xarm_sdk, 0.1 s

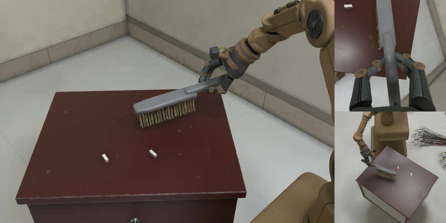R 490 -131 109, 52 34 -78, 84 -37 40, 16, tips 0 -16 121, 10 15 123, -10 14 123. Camera 0 439 609, 59 -52 -62, -67 -75 -1
arm.set_servo_cartesian([489.6, -130.8, 109.1, 152.9, -28.9, 79.8])
arm.set_gripper_position(128)
arm.move_thumb(0.0, -15.6, 121.3)
arm.move_index(9.7, 15.0, 123.1)
arm.move_middle(-9.7, 14.5, 122.6)

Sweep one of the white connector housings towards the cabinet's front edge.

arm.set_servo_cartesian([489.6, -131.3, 109.9, 152.5, -29.3, 79.9])
arm.set_gripper_position(7)
arm.move_thumb(0.0, 6.6, 110.3)
arm.move_index(9.7, -2.9, 114.9)
arm.move_middle(-9.7, -5.2, 113.9)
